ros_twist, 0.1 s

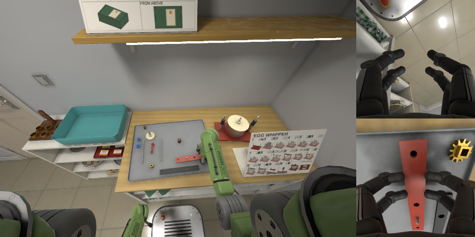R 429 -190 877, 0 0 -100, -100 -4 0, 30, tips 18 -24 130, 18 22 129, -18 23 130, -18 -23 130. L 130 255 606, -9 24 -97, -83 51 21, 40, tips 18 28 147, 18 -28 147, -18 -28 147, -18 28 147. Base. Camera 107 -5 1680, 64 -4 -77, -7 -100 0

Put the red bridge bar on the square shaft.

right_twist: {linear: {x: 0.003, y: -0.003, z: 0.128}, angular: {x: 0.00, y: 0.00, z: 0.00}}
right_gripper: {position: 0.015}
right_thumb: {thumb_x: 0.000, thumb_y: 0.000, thumb_z: 0.000}
right_index: {index_x: 0.000, index_y: 0.000, index_z: 0.000}
right_middle: {middle_x: 0.000, middle_y: 0.000, middle_z: 0.000}
right_ring: {ring_x: 0.000, ring_y: 0.000, ring_z: 0.000}
left_twist: {linear: {x: 0.000, y: 0.000, z: 0.000}, angular: {x: 0.00, y: 0.00, z: 0.00}}
left_gripper: {position: 0.040}
left_thumb: {thumb_x: 0.000, thumb_y: 0.000, thumb_z: 0.000}
left_index: {index_x: 0.000, index_y: 0.000, index_z: 0.000}
left_middle: {middle_x: 0.000, middle_y: 0.000, middle_z: 0.000}
left_ring: {ring_x: 0.000, ring_y: 0.000, ring_z: 0.000}
cmd_vel: {linear: {x: 0.000, y: 0.000}, angular: {z: 0.00}}
